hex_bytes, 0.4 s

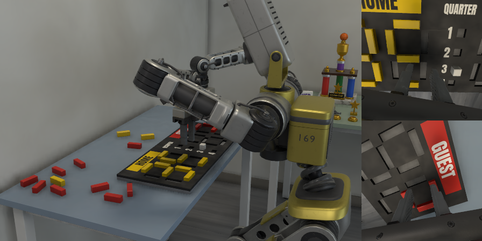R 74 509 1597, 1 100 0, -83 1 55, 33. L 22 508 1335, 1 100 0, 58 -1 82, 33. Base. Camera 592, 0 31 95, 100 0 0

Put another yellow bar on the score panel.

A7EAAD7EE7FC800AC8B3782C32B7FD8177FFB35B37800800800
